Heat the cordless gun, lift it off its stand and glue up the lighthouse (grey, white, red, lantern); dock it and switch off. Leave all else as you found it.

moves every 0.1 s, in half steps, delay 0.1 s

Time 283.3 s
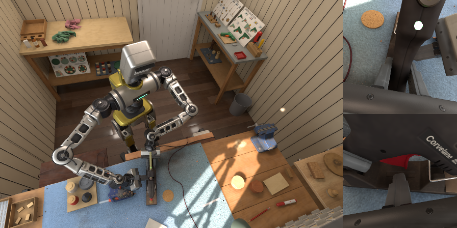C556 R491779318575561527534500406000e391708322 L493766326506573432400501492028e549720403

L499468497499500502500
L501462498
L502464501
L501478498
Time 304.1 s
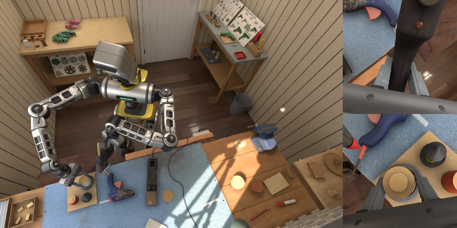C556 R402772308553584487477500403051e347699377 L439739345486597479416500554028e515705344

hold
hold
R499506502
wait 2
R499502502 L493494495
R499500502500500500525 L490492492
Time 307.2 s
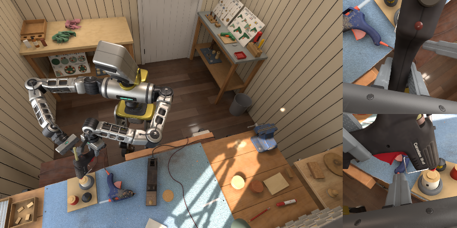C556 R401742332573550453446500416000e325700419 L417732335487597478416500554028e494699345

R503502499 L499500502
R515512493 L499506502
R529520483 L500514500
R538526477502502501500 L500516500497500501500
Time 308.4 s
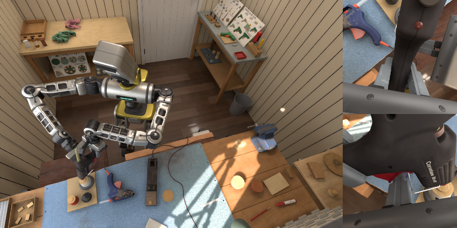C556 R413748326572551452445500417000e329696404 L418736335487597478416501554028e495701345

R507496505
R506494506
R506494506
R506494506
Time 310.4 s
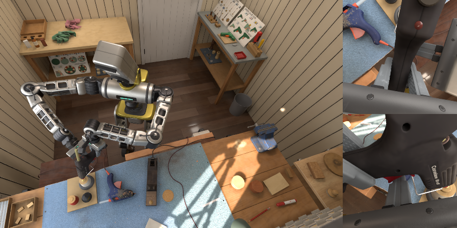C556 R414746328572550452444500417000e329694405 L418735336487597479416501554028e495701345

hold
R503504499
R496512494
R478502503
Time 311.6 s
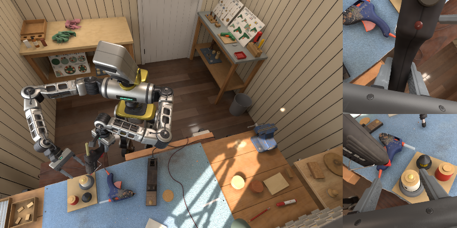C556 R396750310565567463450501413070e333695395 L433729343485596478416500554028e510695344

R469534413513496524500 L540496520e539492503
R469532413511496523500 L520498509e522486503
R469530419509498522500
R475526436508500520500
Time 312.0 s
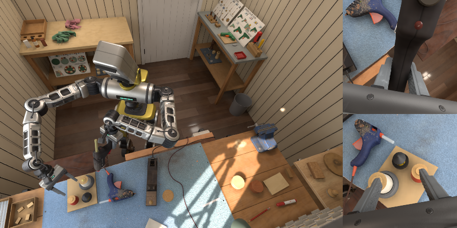C556 R389756294556578472453502412070e344695381 L439728345486596478416500554028e515694344

R483518458506500515500
R490508480501500509500
R496502494
hold
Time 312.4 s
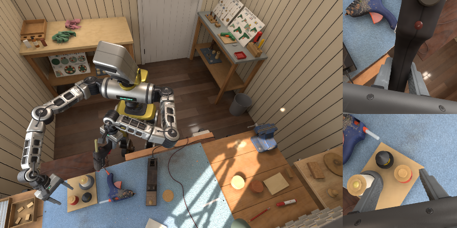C556 R386759286549584475453501412070e354698371 L439728345486597478416500554028e515694345

hold
R504518495
R510536491
R514544490 L500498500
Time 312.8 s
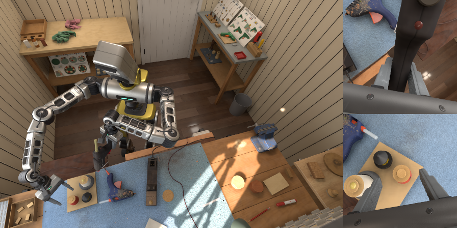C556 R387762286548584475453500412070e355699370 L438728345486597478416500554028e515694345

R511544491
R511544493499500502500
R510544495
R510538495
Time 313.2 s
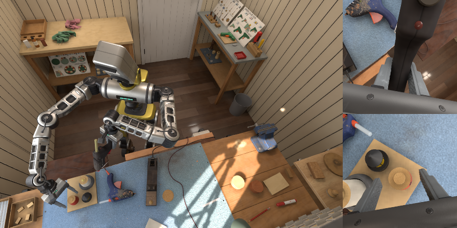C556 R390772284548584475453500412070e359705367 L438728345486597478416500554028e515694345

R508530496
R503518497
hold
hold
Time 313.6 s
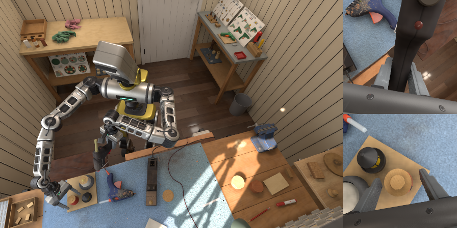C556 R391777283548584475453500412070e362709366 L438728345486597478416500554028e515694345

R502498501500500500460
R500498500500500500460
R499500502500500500460
R499500502500500500490
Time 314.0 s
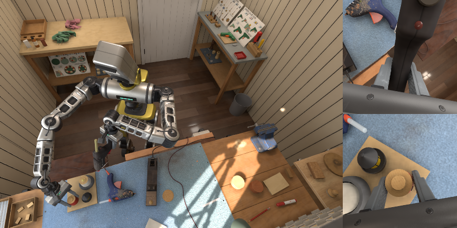C556 R391777283548584475453500412044e362709366 L438728345486597478416500554028e515694345

R500500500500500500490
R500500500500500500490
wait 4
R501484503
R504466506
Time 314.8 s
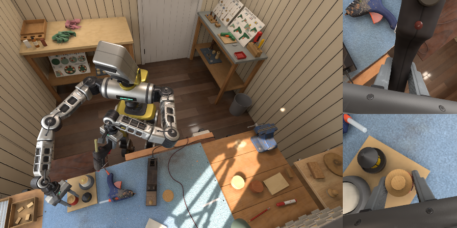C556 R391777283548584475453500412044e362709366 L438728345486597478416500554028e515694345

R512448521e466450518
R520438541e457434527
R523436555
R526446564501500498500
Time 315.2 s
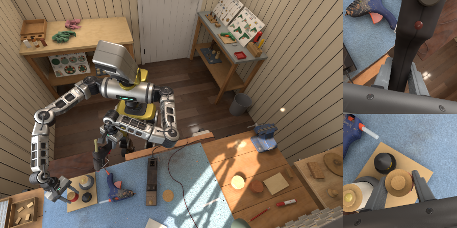C556 R393767288547584474453499412044e355699370 L438728345486597478416500554028e515693344

R529458569
R529470569
R523482557
R514494539
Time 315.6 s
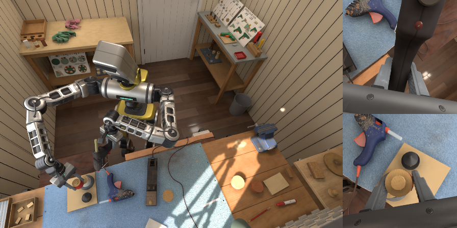C556 R400757302548584474453499412044e346688380 L438728345486597478416500554028e515694345

R508500520
hold
hold
R500500500
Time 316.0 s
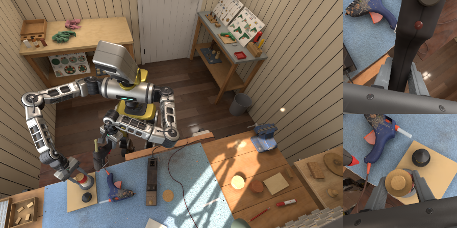C556 R402756307548584474453500412044e344686382 L438728345486597478416500554028e515694344

R500502500
R500510500
R498520499
R498522499
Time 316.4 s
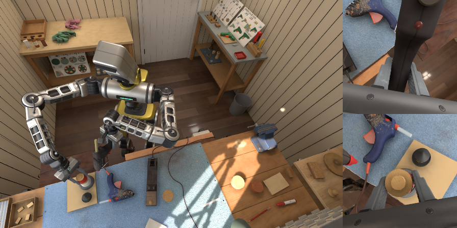C556 R402758308548584474453500412044e344687382 L438728345486597478416500554028e515694344

R500518500
R500516500
R500514500
R500510500
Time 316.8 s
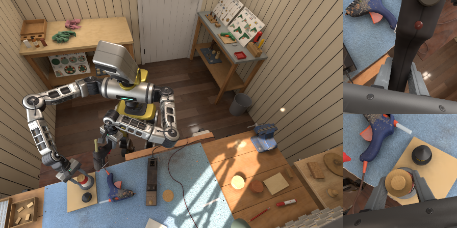C556 R402762307548584474453500412044e344689381 L438728345486597478416500554028e515694344

hold
hold
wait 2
R500504500 L494494494
R500502500500500500526 L490492492
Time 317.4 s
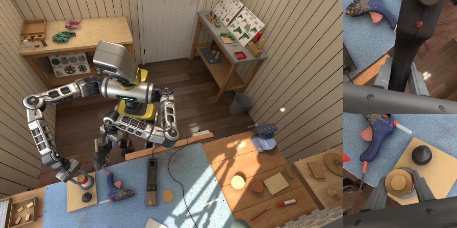C556 R402762307548584474453500412044e344689381 L439728345486596478416500554028e515694344

R500500500 L491494495
L496496499497500501500
L500496500
hold
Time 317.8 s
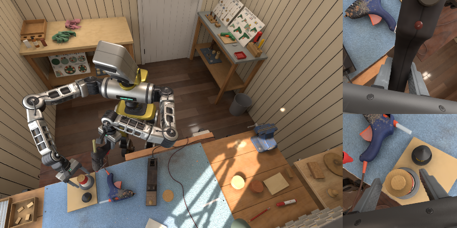C556 R402762307548584474453500412070e344689381 L437727344486596478416500554028e513693344

hold
R497498501
R494480504e501482504
R489458507e495472513
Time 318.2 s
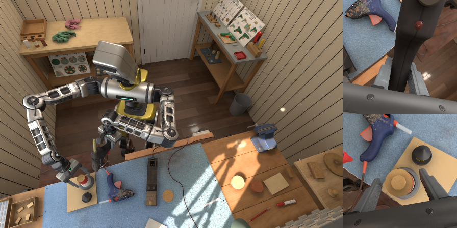C556 R401761308548584474453500412070e344688382 L437727344486596478416500554028e513693345

R483438511e485476524
R481428517499500497500e477478536 L498498499
R491436533492502487500e462492555 L493496495
R503448547488504475460e450512570 L486490491
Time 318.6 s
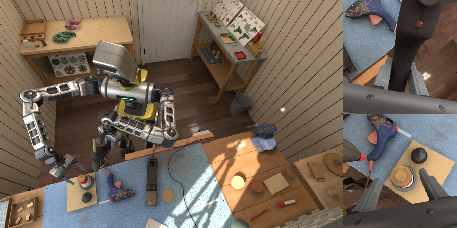C556 R398749310549583474453500412070e341684387 L437727344486596478416500554028e513693344

R507456553485506469460e450522578 L464478481497500501500
R508458556483506469460 L443468468496500501500
R508460558483506471470 L436470465
R508462556485506471500 L436476470
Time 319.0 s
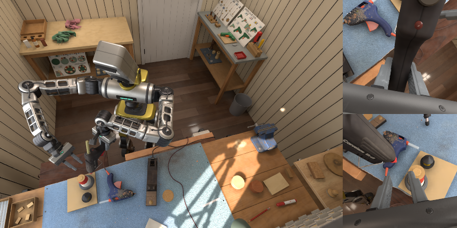C556 R400739321563568462449500414024e331688404 L429723340486596477416501554028e506690345

R510468546487504476500 L448490480
R506478532491504484500 L463500489499500502500
R505488517497502490500 L482502496
R502496505 L496500499
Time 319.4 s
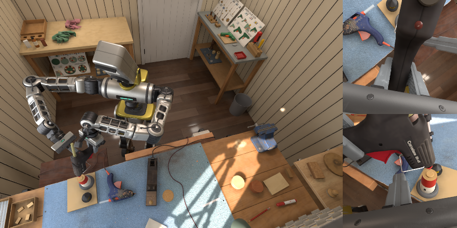C556 R401732331572551453445499416000e325695419 L418721335486596477416501554028e495688347

L500500500500502500500
hold
L500498500
R503502499
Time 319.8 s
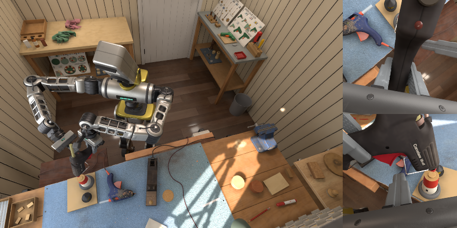C556 R401731332573550453445500416000e325696420 L417721335486596478417500555028e494688347

R513510492 L500504500499498502500
R527520484497500501500 L500512500
R538526477 L502516501497498501500
R542526476 L502514501
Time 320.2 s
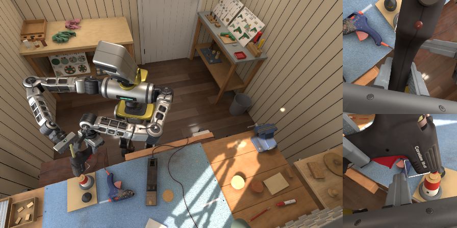C556 R404733330572550453445500416000e326695416 L417723335486596478416500554028e494689347

R536520483 L500506500
R527512490
R516502497
R509496505
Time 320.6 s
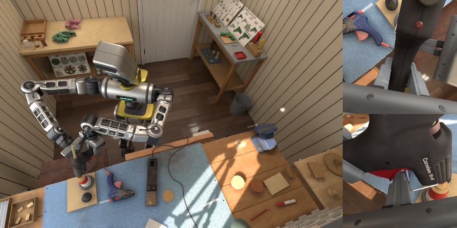C556 R412738326572550452445499416000e329692407 L418725335486596477416501554028e495690346

R506494506
R504496506
R505498504
R505496504
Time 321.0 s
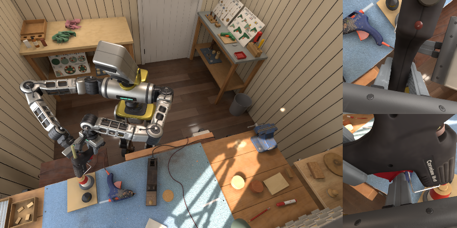C556 R413737326572550452445499416000e329692407 L418725335487596477416501554028e495690346

R504496506
R506496506e499492502
R506496506e499492502
R506494506e503494499
